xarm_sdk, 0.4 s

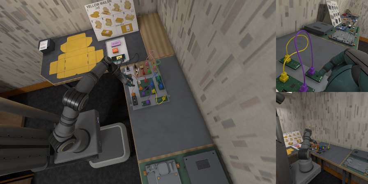R 481 286 147, 58 -1 -82, 7 -100 6, 23, tips 12 15 104, 13 64 105, 6 36 62. Base. Camera 521 -132 903, -3 41 -91, 97 -21 -12
arm.set_servo_cartesian([481.0, 285.8, 147.4, 175.5, -35.0, 6.8])
arm.set_gripper_position(239)
arm.move_thumb(12.4, 14.9, 104.3)
arm.move_index(12.6, 63.8, 105.2)
arm.move_middle(5.6, 36.5, 62.4)
base.move(0.0, 0.0, 0.0)

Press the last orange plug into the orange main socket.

arm.set_servo_cartesian([480.8, 285.2, 220.1, 175.4, -35.0, 6.8])
arm.set_gripper_position(238)
arm.move_thumb(12.1, 14.4, 104.6)
arm.move_index(12.6, 64.4, 105.5)
arm.move_middle(4.8, 36.4, 61.6)
base.move(0.1, 0.0, 0.0)
